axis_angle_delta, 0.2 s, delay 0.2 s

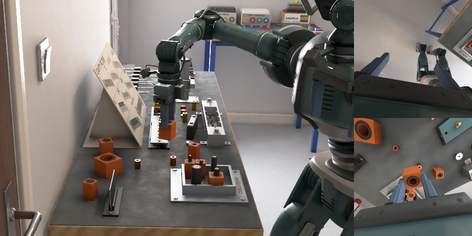R 410 -280 150, 0 -1 -100, -68 -74 1, 39. L 283 305 346, 0 0 -100, 0 -100 0, 110. Base. Camera 931 1109 696, -35 -87 -34, -93 36 3

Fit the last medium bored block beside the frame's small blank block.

right position: -6.3 8.1 -0.8; rotation: 0.03 0.00 1.00 14.7; gripper: 2.7
left position: 0.0 0.0 0.0
